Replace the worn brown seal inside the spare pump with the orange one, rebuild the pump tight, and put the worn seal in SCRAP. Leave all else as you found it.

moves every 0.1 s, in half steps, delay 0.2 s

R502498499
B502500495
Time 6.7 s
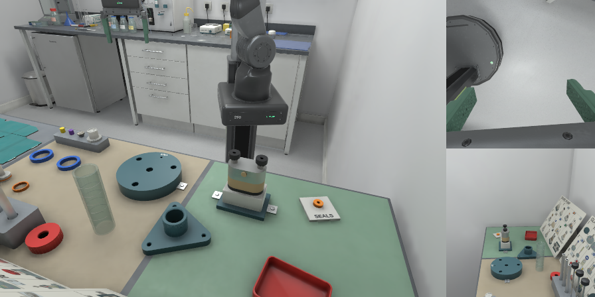C533 R424540480500600500400500492110e507443492

B507501483
B515503467
B522504453
B527504441
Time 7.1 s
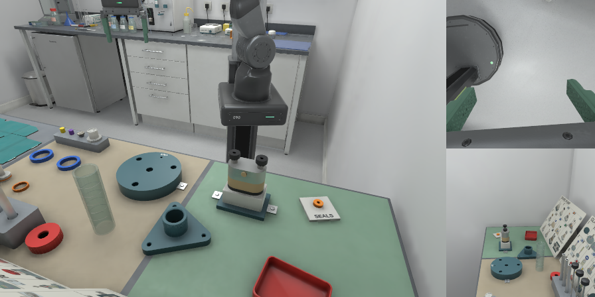C533 R422540482500600500400500497110e507443490

B530504434
B532504430
R502500499 B531504432
B528504437
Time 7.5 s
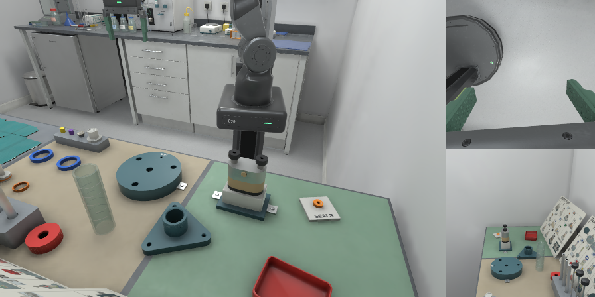C533 R420540491500600500401500516110e504443483

B524503447
B518503460
B511502476
hold
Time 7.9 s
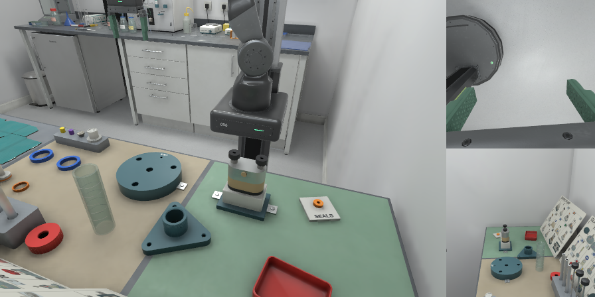C533 R420540499500600500405500532110e501443477

hold
R515498480500504500500 B500500500
R530498454500506500500
R546498427500506500500
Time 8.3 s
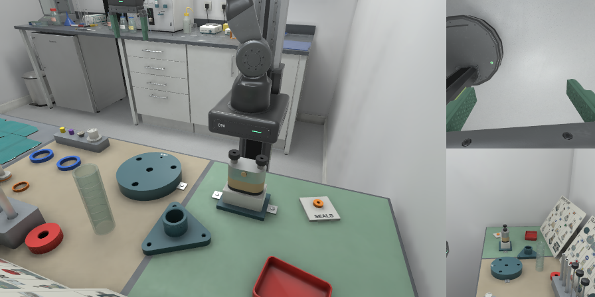C533 R421540499500600500406500535110e502443476

R556500414500508500500
R560500410500508500500
R560502410500508500500
R562502409500508500500
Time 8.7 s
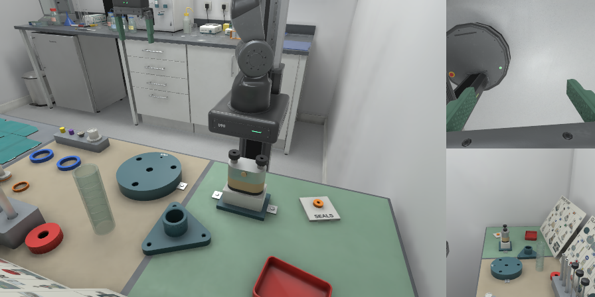C533 R432540481500600500408500540110e514440473

R563502410498508501500
R565502412497508500500
R566502414499508498500
R567502412499506498500
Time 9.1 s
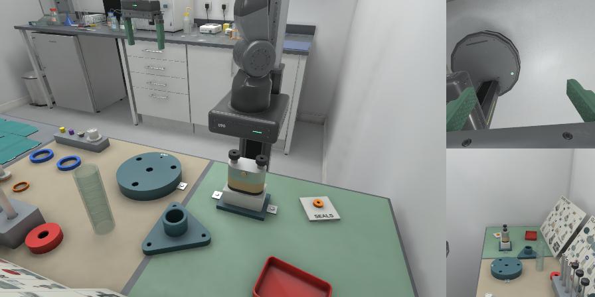C533 R445541462499600500411499546110e526439473

R567504412500506500500
R566504414500508500500
R567504415497508500500
R570506415497508500500
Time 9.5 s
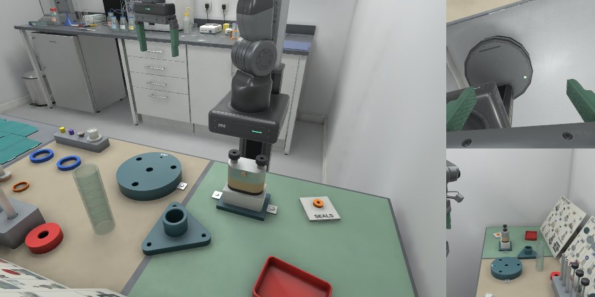C533 R459542444499600501414499550110e533439477

R570506415499508498500
R570506415499508498500
R571506417499508498500
R573508418499506498500
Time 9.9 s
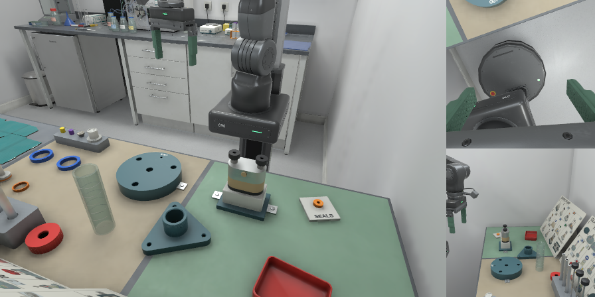C533 R474543426499600500417499555110e534440481

R573508418499506498500
R574508417499508498500
R575508419499508498500
R575510421499508498500
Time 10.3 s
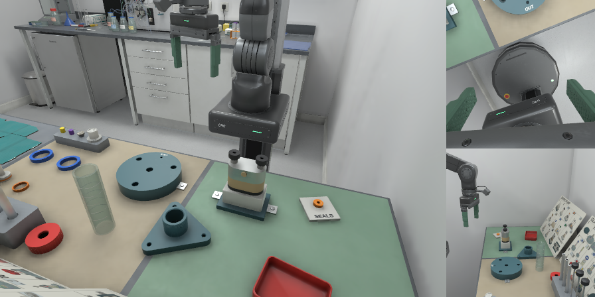C533 R490545409499600501420499560110e530439477

R575510421497508500500
R578510422497508500500
R579510423499506498500
R579510423499506498500
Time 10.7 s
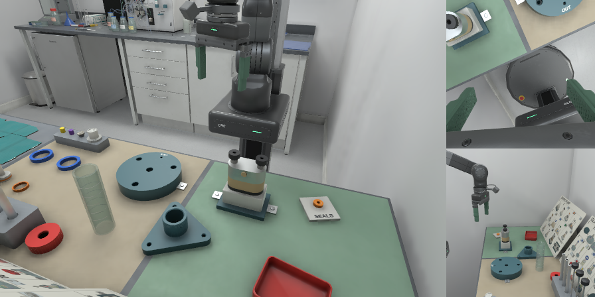C533 R506547392499600500424499565110e529439468

R576510429499508498500
R560508444499508498500
R539506462499508498500
R519502482
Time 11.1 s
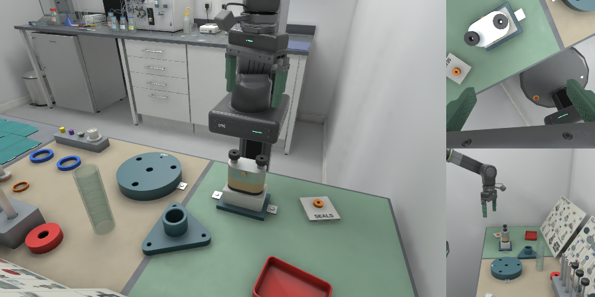C533 R522549378499600500427499569110e531441456

hold
hold
hold
R500500500
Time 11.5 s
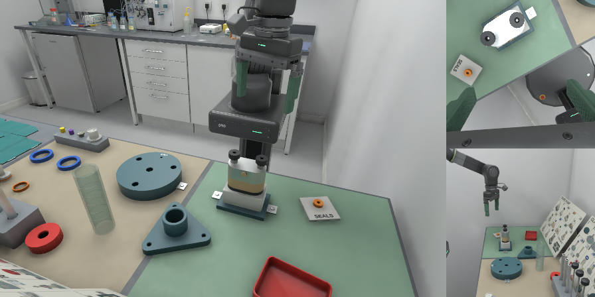C533 R524549376500600500429500570110e532441453

R500500497500502500460
R498502488500516500460
R498508476500530500460
R499530452500538500460
R499554436500540500460
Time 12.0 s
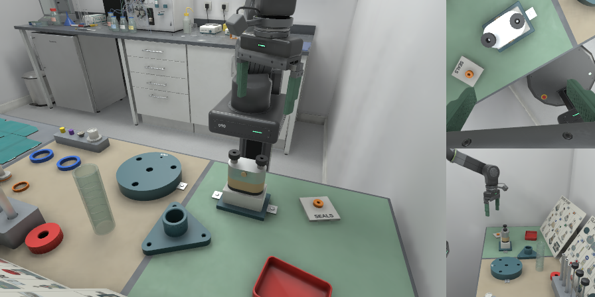C533 R524550374500600500435500576096e532442450

R498570429500540500464
R499574436500538500500
R499572462498538501500
R500562487498536501500
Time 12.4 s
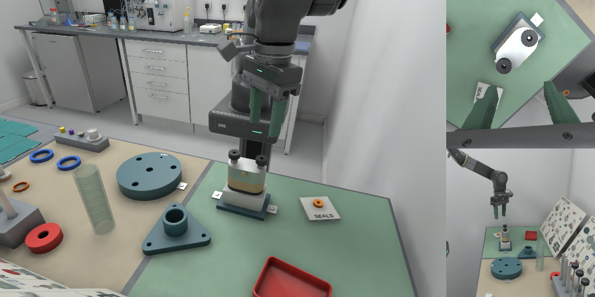C533 R524562360500600501460499591035e533449430

R500540500497522500500
R500522503
R500508503
R500502503500500500500
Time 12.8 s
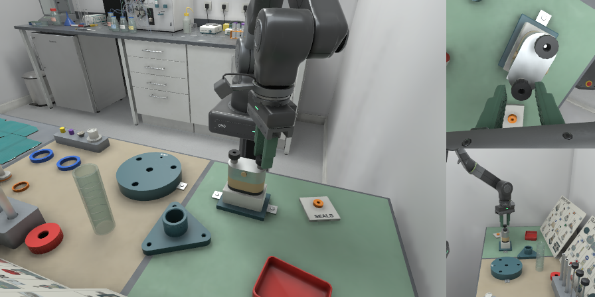C533 R524574356500600500479500598034e534452423

R500498503
R500498503500500500466
hold
hold
hold
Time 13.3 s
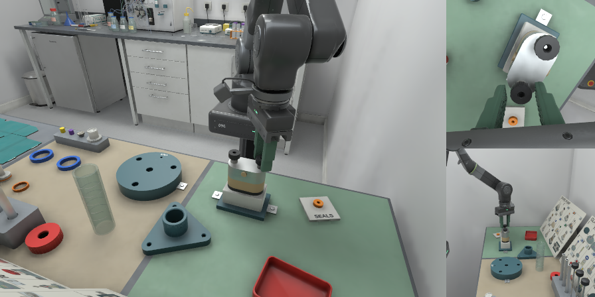C533 R524574356500600500479500598034e534452423

hold
hold
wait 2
R500498500500456500500
R500498500500410500500
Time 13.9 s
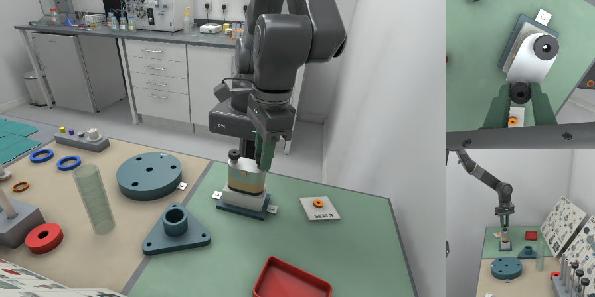C533 R524574356500600500479500598024e534452423

R500498500500392500500
R500498500500392500500
R500498500500392500500
R502498499502392499500
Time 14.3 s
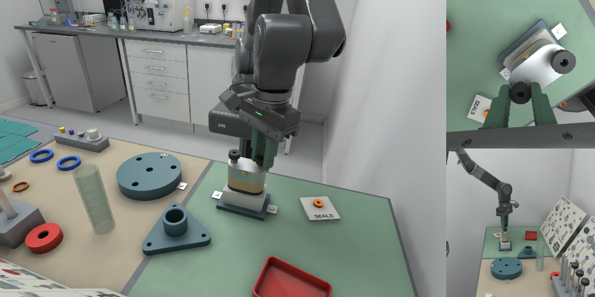C533 R524574357499600500427500568024e534452423

R502498499502392499500
R502498499500392500500
R503498497499392498500
R503498497499392498500
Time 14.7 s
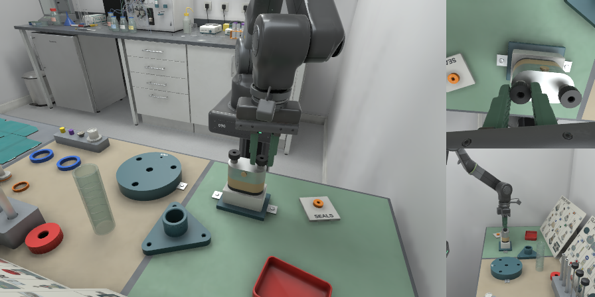C533 R523574357500600500400500495024e534452423

R503498497499392498500
R504498499500392497500
R504498499502392499500
R504498499502392499500
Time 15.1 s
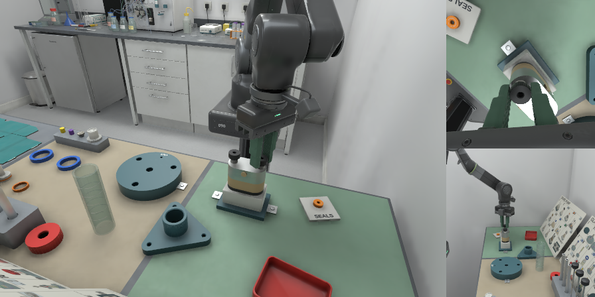C533 R523574357500600500434500425024e534452423

R506498500500390497500
R506498500500390497500
R506498500502392499500
R504498502502392499500
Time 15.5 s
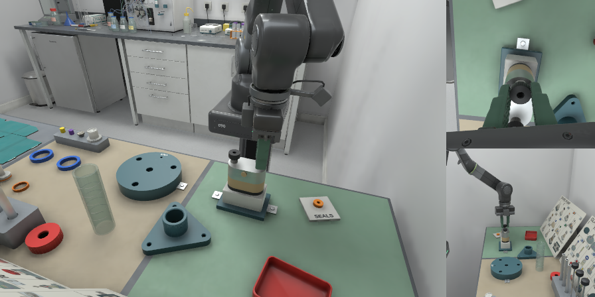C533 R523574356500600500508500400024e534452423

R504498502502392499500
R505498503502392499500
R505498503502392499500
R504498505502400499510
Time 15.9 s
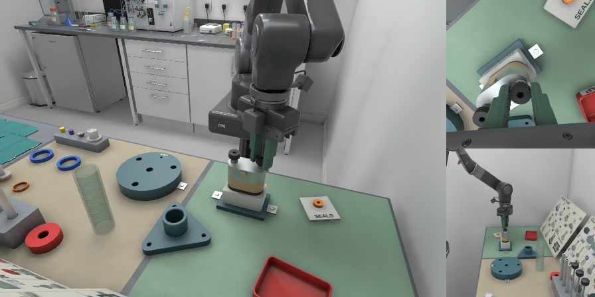C533 R523574356500600500577500436024e534452423

R504498505502436499508
hold
hold
hold
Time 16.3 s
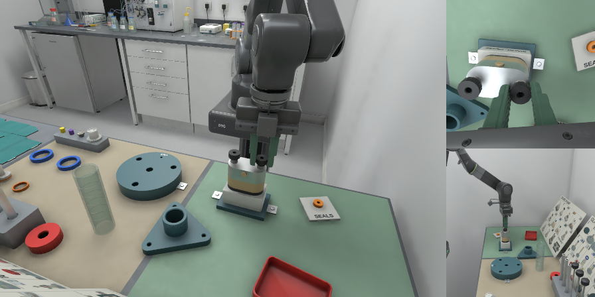C533 R523574356500600500599500488024e534452423

hold
R498500501500506500500
R498498501500546500500
R500498503500588500500
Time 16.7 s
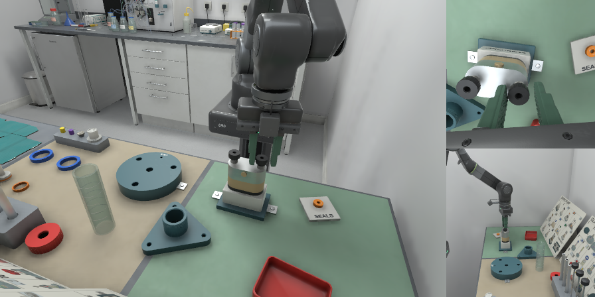C533 R524574356500600500599500488032e534452423

R500498503500608500500
R500500503500612500500
R500500503498612501500
R500498503498612501500
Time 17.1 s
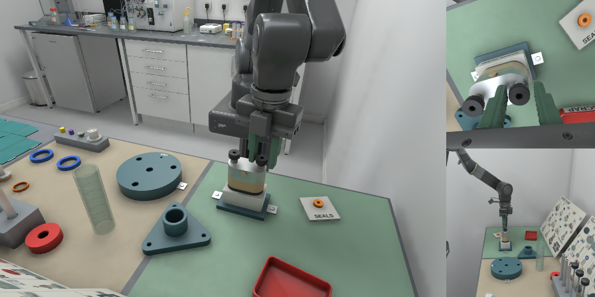C533 R524574356501600500573500431032e534452423

R500498503500612500500
R498498501500612500500
R500498500500612500500
R501498502500612500500
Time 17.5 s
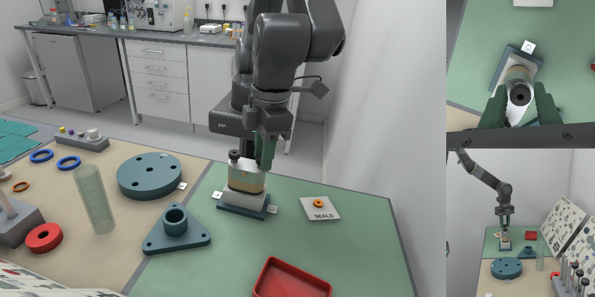C533 R524574356500600500498500400032e534452423

R500500503500612500500
R500500503500612500500
R500498503500612500500
R500498503500612500500
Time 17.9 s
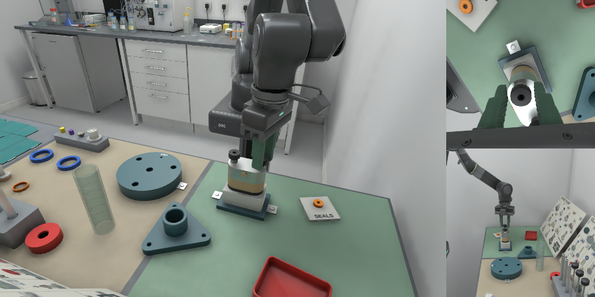C533 R524574356500600500424500435032e534452423

R498498501500612500500
R498498501500612500500
R500498503498612501500
R500500503498612501500
